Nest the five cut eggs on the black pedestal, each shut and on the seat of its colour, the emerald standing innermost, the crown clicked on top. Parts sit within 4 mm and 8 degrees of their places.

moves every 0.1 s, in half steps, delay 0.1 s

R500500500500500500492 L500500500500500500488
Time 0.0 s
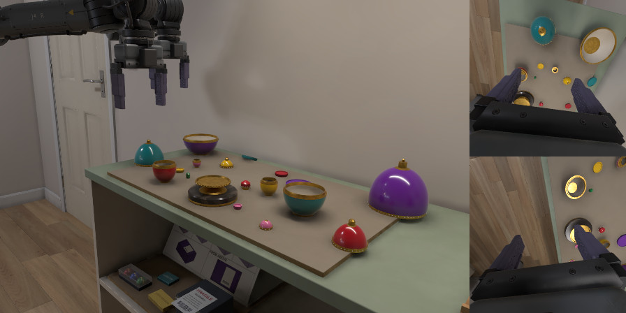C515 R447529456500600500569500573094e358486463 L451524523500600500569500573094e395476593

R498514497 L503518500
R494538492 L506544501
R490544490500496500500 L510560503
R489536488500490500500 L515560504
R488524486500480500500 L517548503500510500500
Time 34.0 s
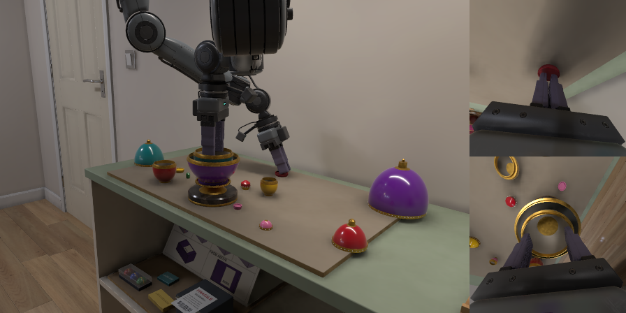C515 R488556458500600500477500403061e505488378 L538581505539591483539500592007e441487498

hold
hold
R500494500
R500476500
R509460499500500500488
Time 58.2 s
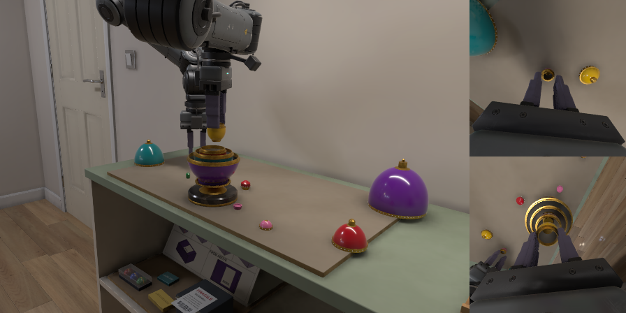C515 R489542458501600500478500403037e482487377 L472574520500600500599500511025e409465543

R497502500
hold
R500504500
R500526503501500502500
R498548504
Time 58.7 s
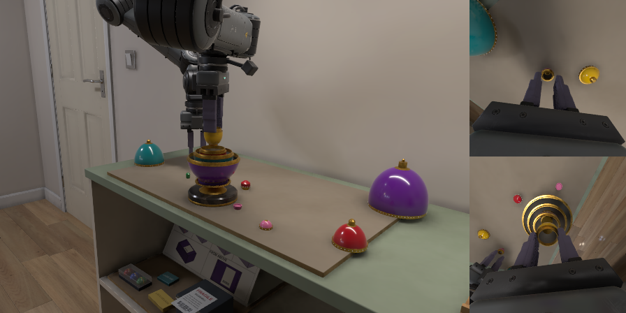C515 R488543458500600500477500403037e486488376 L471574520500600500599500511025e409465543

R501548502
R500536500501500502500
R499518498
R500506500500500500505
hold
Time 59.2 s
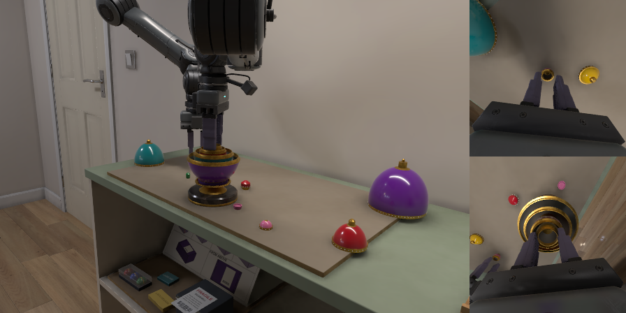C515 R488552458499600501477500403037e498489377 L472574520500600500599500511025e409465543

hold
hold
R500496497501502502487
R509482489503508505500
R518468477506514508500
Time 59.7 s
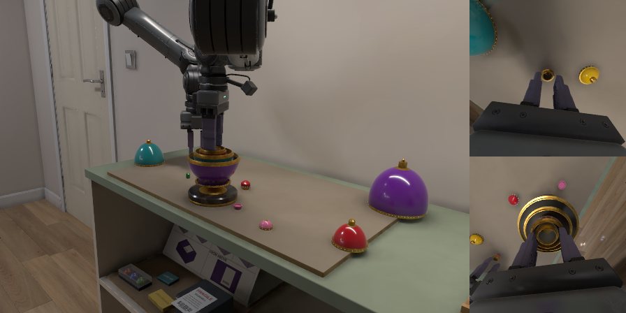C515 R488552458499600501477501403042e498488376 L472574520500600500599500511025e409465543

R531462464506522513500
R543466453508526514500
R545484446510528515500
R546504448510528515500
R537534459509528513500e479486473
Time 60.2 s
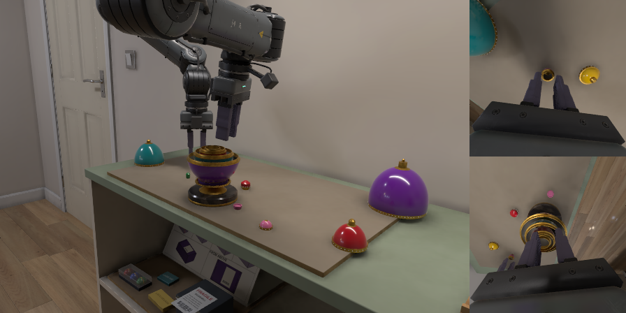C515 R497544448488599510457504410029e473483368 L471574520500600500599500511025e409465543

R523560477509528513500e537498442
R517574483509528513500e563500436
R511578492510528515500e548498457
R508580497510528515500
R504580499510528515500
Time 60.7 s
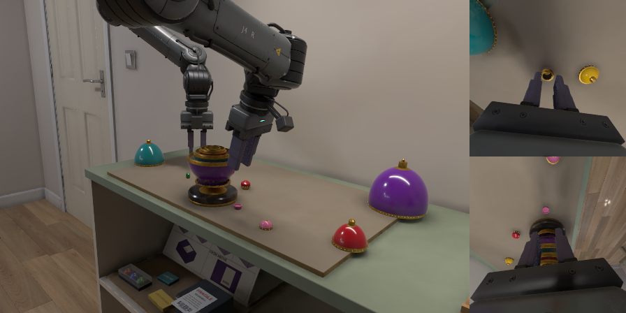C515 R503560441478595523434503425029e477482358 L472574520500600500599500511025e409465543

R501572502509526513500
R500556503507522510500
R500530503505512507500
R500510500
hold
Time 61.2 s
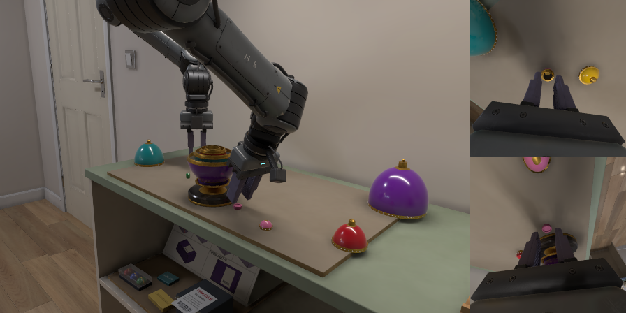C515 R504577441473590535420499440029e479483360 L472574520500600500599500511025e409465543

hold
hold
hold
R496512505
R491522509
R492520510
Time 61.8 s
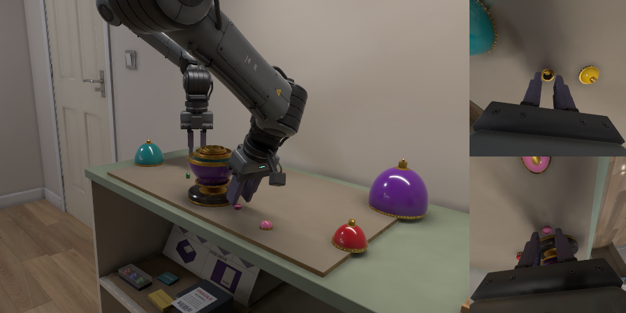C515 R503580442473590535420499440029e480483361 L472574520500600500599500511025e409465543

R496516508
hold
hold
hold
R499500498500500500488
hold
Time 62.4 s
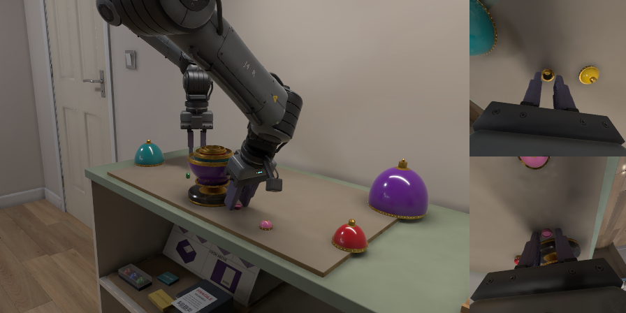C515 R502582443473590535420500440029e480484362 L472574520500600500599500511025e409465543

R500500500
hold
hold
hold
hold
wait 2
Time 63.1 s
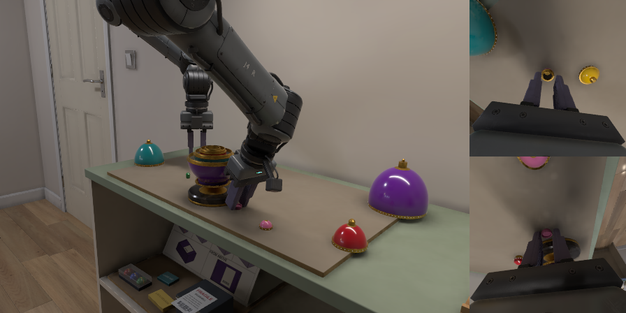C515 R502582443473590535420500440019e480484362 L472574520500600500599500511025e409465543

hold
R500484500
R500456500500502500500e476490490
R498428501500506500500e464486486
R498406504500506500500e459484487
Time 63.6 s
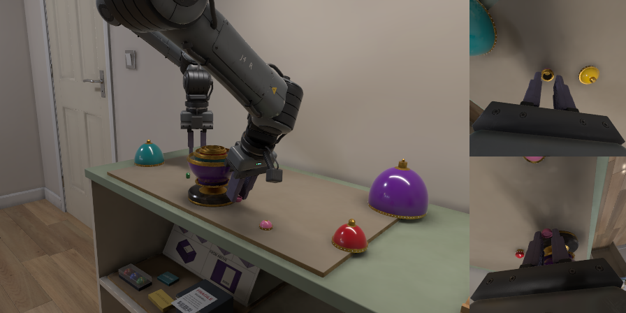C515 R502575443474590535419500441019e478483361 L472574520500600500599500511025e409465543

R497394507500506500500e458486495
R494392509500508500500e459488507
R489394515500508500500e461492520
R483396521500506500500e471498532
R471406532500506500500e498506518
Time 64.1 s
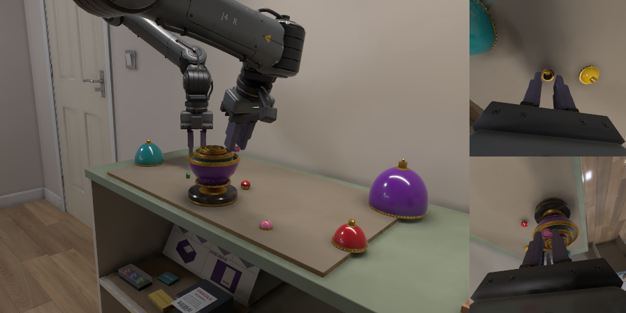C515 R500546445477590537415500447019e467479361 L472574520500600500599500511025e409465543

R456426548500508500500e518508502
R452462551500506503500e516504489
R463508541501504502500e534500464
R474540528501504502500e562502446
R479552519500504500500e567504456
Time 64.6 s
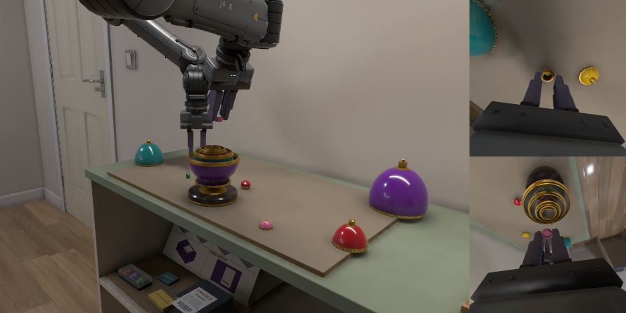C515 R489537457479590538412500452019e474480356 L471574520500600500599500511025e409465543

R489558512502504499500
R495562506502504499500
R500542500500504500500
hold
hold
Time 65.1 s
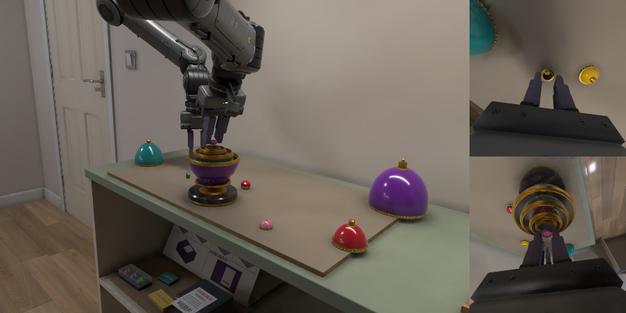C515 R487549459480590539411500455019e482481353 L472574520500600500599500511025e409465543

hold
R501510504 L500512500
R499516506 L500522500
R501512504 L499522498
R500504500 L497518500
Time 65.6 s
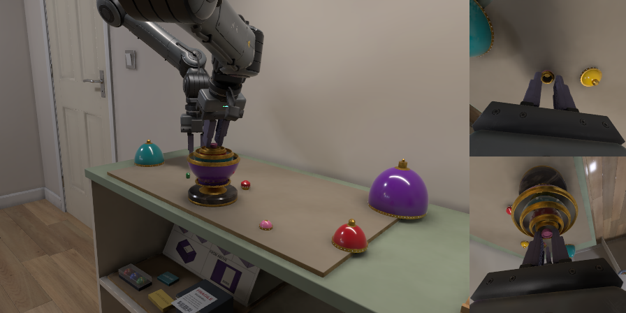C515 R488551460480590539411500455019e483481354 L472577520500600500599500511025e410466542

L498510501
hold
R500500500500500500505 L500502500500500500493
hold
hold
hold
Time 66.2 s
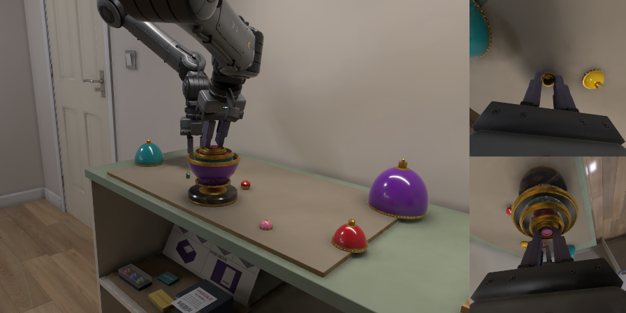C515 R487551460480590539411500455024e483481353 L471578520500600500599500511021e410467542

hold
hold
R502498496499498498514 L502498499
R510482486497494495500 L505484487
R521472471493488493500 L510464469500502500500
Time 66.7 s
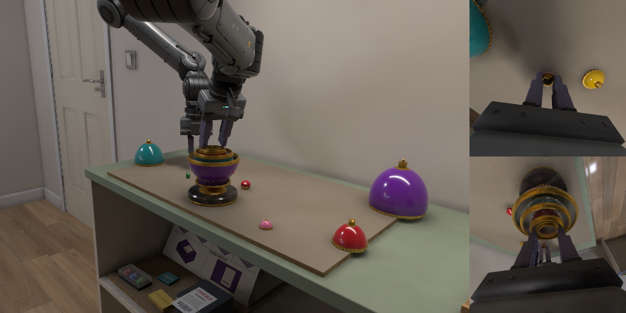C515 R488549459481591538412501453038e484481353 L472577518500600500599500511021e410467542

R539496444488480489500 L514452446500504500500
R553528426484476487500 L518448429500506500500
R560546419482474485500 L521450419500506500500
R559554420482474485500 L521450422501506502500
R557556421482476485500 L521450422501508502500
